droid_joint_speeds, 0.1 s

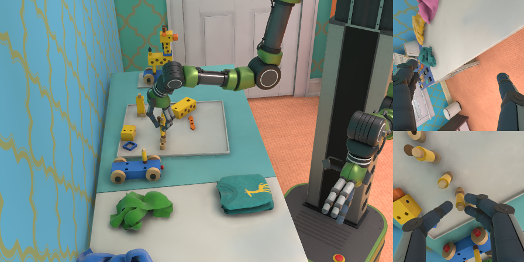R joints 36 6 99 -27 -76 -135, 432 -532 82, 0 1 -100, -16 99 1, 19, tips 0 -18 145, 12 18 146, -12 17 146. L joints 0 6 112 0 -109 0, 600 221 178, 75 0 -66, -66 0 -75, 126, tips 0 75 145, 12 -74 147, -12 -74 147. Torso joints 622. Base. Camera 1478 479 1029, -65 -52 -56, -61 79 -4

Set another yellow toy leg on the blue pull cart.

[0.00, 0.00, 0.00, 0.00, 0.00, 0.00, 0.92, 0.000, 0.029, 0.000, 0.000, -0.018, 0.000, 0.000, -0.023, 0.004, 0.00, 0.00, 0.00, 0.00, 0.00, 0.00, 0.00, 0.000, 0.000, 0.000, 0.000, 0.000, 0.000, 0.000, 0.000, 0.000, 0.000, 0.000, 0.000, 0.00]
